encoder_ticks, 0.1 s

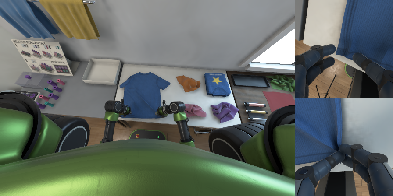R joints -14 -25 127 38 -89 109, 293 -97 810, 0 0 -100, -3 -100 0, 0, tips 0 -7 144, 12 2 146, -12 3 146. L joints -4 -30 133 22 -93 108, 283 207 824, 0 29 -96, 21 -94 -28, 28, tips 0 23 146, 12 -22 146, -12 -22 147. Torso joints 617. Base. Head 3 66. Camera 90 3 1600, 41 2 -91, 5 -100 0
1889,1759,3488,2484,1040,3291,0,0,-7,144,12,2,146,-12,3,146,2003,1708,3564,2294,990,3275,28,0,23,146,12,-22,146,-12,-22,147,617,0,0,2048,2080,2798

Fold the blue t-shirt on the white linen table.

1889,1759,3488,2484,1040,3291,0,0,14,132,12,-14,137,-12,-14,137,1990,1719,3584,2294,966,3302,28,0,23,146,12,-22,146,-12,-22,147,617,0,0,2048,2080,2798
